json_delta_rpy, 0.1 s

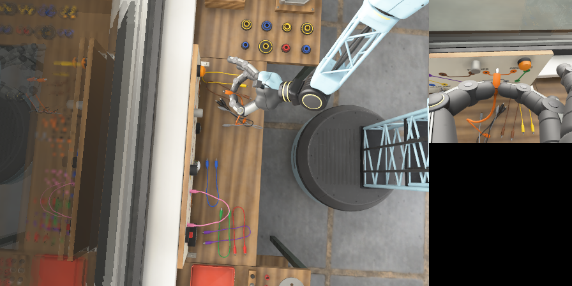R 734 -152 325, 82 -12 -57, -14 -99 0, 3, tips 0 -21 159, 30 95 176, 0 6 162, -30 94 177. Base. Camera 793 118 1467, 0 -9 -100, -100 -3 1

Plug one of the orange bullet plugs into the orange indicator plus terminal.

{"arm": {"position": {"x": 1.4, "y": -12.7, "z": -6.4}, "rotation": {"roll": -0.2, "pitch": 0.9, "yaw": -0.5}, "grip": 0.00}}
